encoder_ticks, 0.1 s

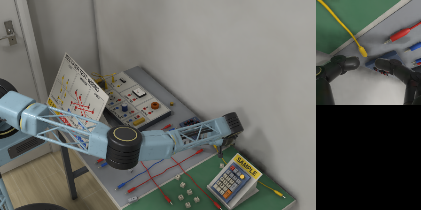R joints 65 94 77 59 -56 67 -149, 816 -402 37, 25 45 -86, -70 69 16, 27, tips 0 -28 158, 30 122 159, 0 22 160, -30 122 159. Torso joints 580. Base. Camera -204 -1207 1358, 49 58 -65, 76 -64 1
2791,3116,2924,2719,1415,2813,351,27,0,-28,158,30,122,159,0,22,160,-30,122,159,580,0,0,2048

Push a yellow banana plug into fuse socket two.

2767,3131,2931,2673,1416,2835,278,22,0,-25,158,30,125,157,0,20,160,-30,125,157,580,0,0,2048
